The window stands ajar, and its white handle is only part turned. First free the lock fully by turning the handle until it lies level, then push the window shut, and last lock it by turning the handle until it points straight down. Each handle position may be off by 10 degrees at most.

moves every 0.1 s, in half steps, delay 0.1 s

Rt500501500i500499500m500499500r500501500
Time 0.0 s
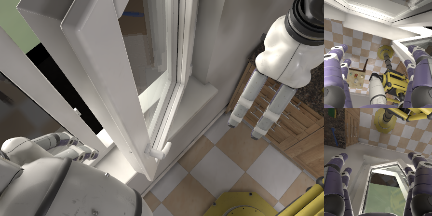C568 R561661325500600500449500414202t529383735i529616735m471616735r471384735e662635310 L436661264500600500551500586202t529617735i529383734m471383734r471617734e528635220

R498502497501496504500t500512500i500488500m500488500r500512500e513498510
R492506493500488510500e530498530
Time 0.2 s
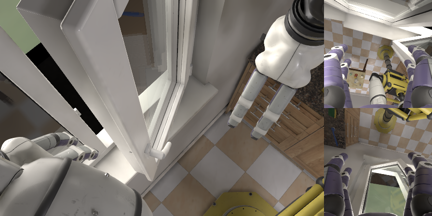C568 R560661325499600500450500413201t529387735i529613735m471613735r471387735e663635311 L436661264500600500551500586202t529617735i529383734m471383734r471617734e528635220

R488512491500476520500t500510500i500489500m500489500r500511500e554500554
R482518486501468527500t500506499i500490499m500490499r500510499e575502571
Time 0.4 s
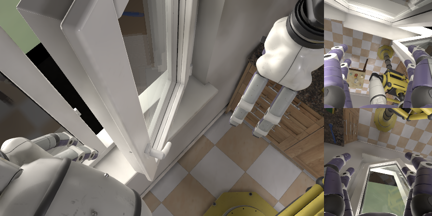C568 R559663324494600501457498410183t529395735i529604735m471604735r471396735e667635315 L436661263500600500551500586202t529617735i529383734m471383734r471617734e528635220

R478522481504460535500t500505500i500489500m500489500r500511500e588508588
R475524477505454539500t500506500i500489500m500489500r500511500e588520611
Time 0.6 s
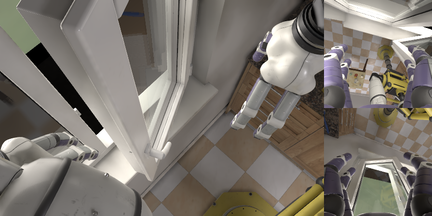C568 R556665323483599501470496405172t529399734i529597735m471597735r471403735e675636323 L436661264500600500551500586202t529617735i529383734m471383734r471617734e528635220

R473524475509452541500t500507500i500489500m500489500r500512500e578540627
R472526476513450543500t500508500i500489500m500489500r500511500e571546622
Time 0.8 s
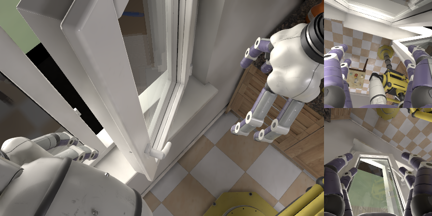C568 R552668320470595502487498401162t529403735i529591735m471591735r471409735e682639335 L436661263500600500551500586202t529617735i529383734m471383734r471617734e528635220

R473526478516452541500t500508500i500489500m500489500r500511500
R472526474518452539500t500509500i500489500m500489500r500511500
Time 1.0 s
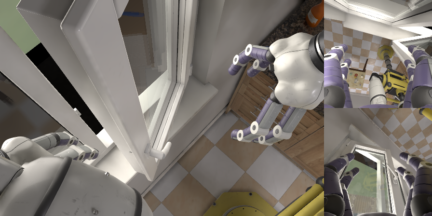C568 R548670318457590502504505400150t529408735i529584735m471584735r471416735e689643343 L436661264500600500551500586202t529617735i529383734m471383734r471617734e528635220

R472526474524454537500t500509500i500488500m500489500r500512500
R472528476528456536500t500509500i500489500m500489500r500512500
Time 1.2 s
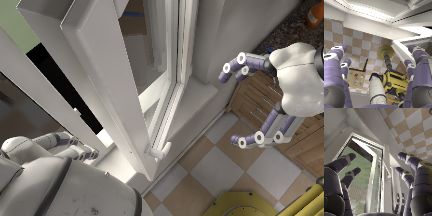C568 R545673315446584502520515403137t529414735i529577735m471577735r471423735e694645349 L436661263500600500551500586202t529617735i529383734m471383734r471617734e528635220

R470528475530458535500t500509500i500488500m500488500r500512500
R470530475534458534500t500510500i500488500m500488500r500512500
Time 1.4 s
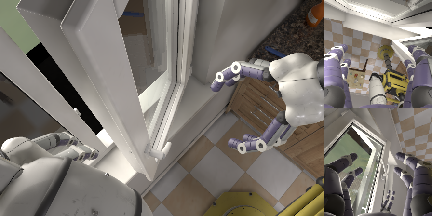C568 R541675313436577503531530410125t529420735i529570735m471571735r471430735e698648353 L436661264500600500551500586202t529617735i529383734m471383734r471617734e528635220

R470530475537462532500t500510500i500488500m500488500r500512500
R470532475542462531500t500510500i500488500m500488500r500511500
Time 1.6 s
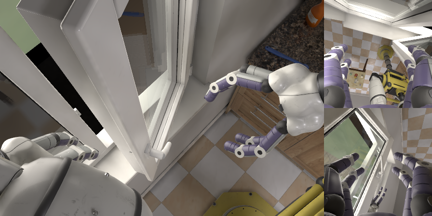C568 R537678310428569504539546420111t529426735i529563735m471563735r471438735e701650356 L436661264500600500551500586202t529617735i529383734m471383734r471617734e528635220

R469530473543466530500t500510500i500495500m500495500r500505500e525510513
R468532474546468530500t500511500i500495500m500495500r500504500
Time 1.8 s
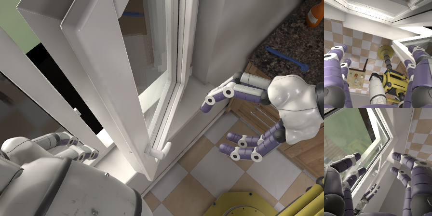C568 R534681308421561505543562434099t529432735i529557735m471557735r471443735e703651358 L436661264500600500551500586202t529617735i529383734m471383734r471617734e528635220

R468532474549472528500t500512500
R470532475551476527500t500502499i500495499m500495499r500505499e498500501
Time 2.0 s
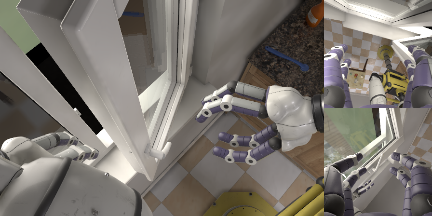C568 R530683306415552507542576451090t529440735i529556735m471556735r471444735e704651357 L436661264500600500551500586202t529617735i529383734m471383734r471617734e528635220

R469530473554478527500t500508498i500484497m500484497r500516497e484502502
R468532474555482526500t500503499i500496499m500496499r500504499e478494491
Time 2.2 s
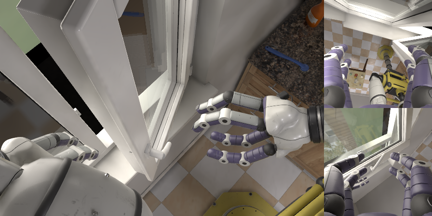C568 R527686303410542509538588470084t529441734i529551734m471551734r471449734e703651357 L436661263500600500551500586202t529617735i529383734m471383734r471617734e528635220

R466534473557486524500t500511500i500490499m500490499r500510499e459498499
R467534470558488523500t500500502i500509502m500509502r500491502e438504508
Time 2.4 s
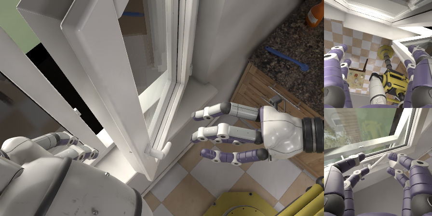C568 R523689301406532512532594491075t529446733i529547733m471547733r471453733e699650356 L436661264500600500551500586202t529617735i529383734m471383734r471617734e528635220

R466532473558492523500t500499501e429498496
R465532474558496523500e425488475
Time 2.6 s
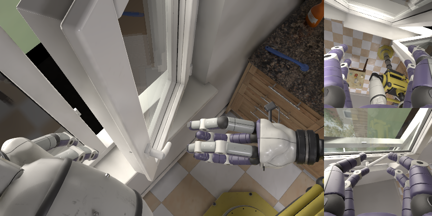C568 R519691298404522515524596512079t529447735i529551734m471551734r471449734e692650356 L436661264500600500551500586202t529617735i529383734m471383734r471617734e529635220

R468530472554500521500e422482461
R470526475547504519500e425482455
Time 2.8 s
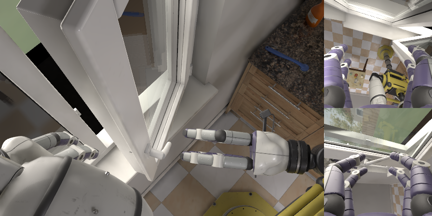C568 R516694296402512517517593532083t529446735i529554735m471554735r471446735e685648353 L436661264500600500551500586202t529617735i529383734m471383734r471617734e528635220

R477522483537504515500e436484453
R483518488526504510500
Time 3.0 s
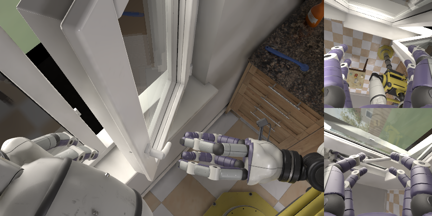C568 R513696294402504520513589545083t529445734i529554735m471555735r471445735e678647348 L436661264500600500551500586202t529617735i529383734m471383734r471617734e528635220

R494508495515504506500
hold
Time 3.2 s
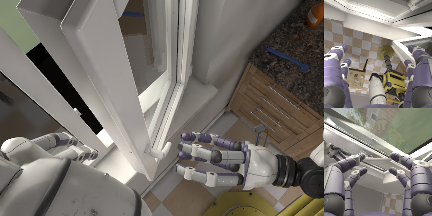C568 R512697293402500521511586550083t529445734i529554735m471555735r471445735e674646346 L436661264500600500551500586202t529617735i529383734m471383734r471617734e528635220

R500500500
hold
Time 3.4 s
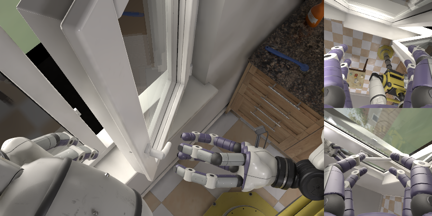C568 R512697293402500522511586550083t529445734i529554735m471555735r471445735e674646345 L436661264500600500551500586202t529617735i529383734m471383734r471617734e528635220

Rt500501500i500499500m500499500r500501500
R487502503t500512500i500488500m500488500r500512500
R468506504500502500500
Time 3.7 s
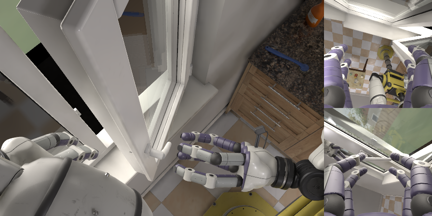C568 R512697293402500522511586550082t529446735i529554735m471554735r471446735e673646345 L436661264500600500551500586202t529617735i529383734m471383734r471617734e528635220

R449508509500506500500t500512500i500488500m500488500r500512500e450500478
R440506508500512500500t500512500i500487500m500487500r500513500e443494458
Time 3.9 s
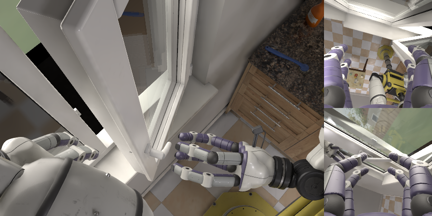C568 R508697294403500523512586550063t529456735i529544735m471545735r471455735e669646344 L436661264500600500551500586202t529617735i529383734m471383734r471617734e529635220

R443500508500514500500t500512500i500487500m500487500r500513500e443494453
R453500508500514500500t500512500i500487500m500487500r500513500e451496459
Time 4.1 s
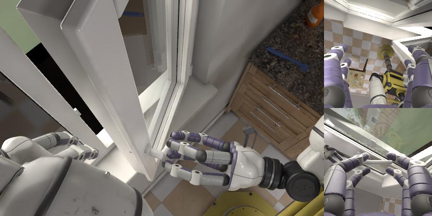C568 R502698295404500527514586549049t529463735i529538735m471538735r471462735e663646339 L436661264500600500551500586202t529617735i529383734m471383734r471617734e528635220

R469498512503510500500t500512500i500487500m500487500r500513500
R482498509504506499500t500501500i500498499m500497499r500503499
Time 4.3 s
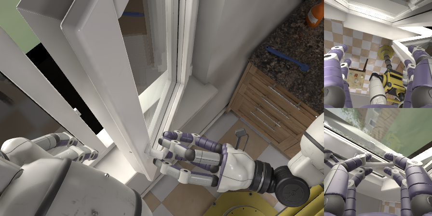C568 R497698297405500532517586549034t529470735i529530735m471530735r471470735e659645336 L436661263500600500551500586202t529617735i529383734m471383734r471617734e529635220

R496494511515504496500t500507497i500489496m500489496r500511496
R504488515527502492500t500505500i500495500m500495500r500505500
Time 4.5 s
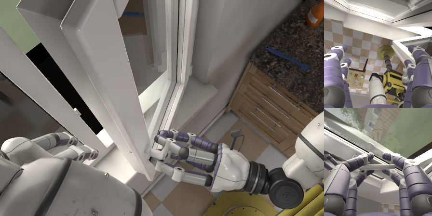C568 R496698298406500533518584551027t529473735i529526734m471526734r471474734e658644334 L436661264500600500551500586202t529617735i529383734m471383734r471617734e528635220

R507482520534500489500t500509498i500488497m500488497r500512497e522496509
R510474525536500488500t500513496i500481493m500479493r500519493e528496514
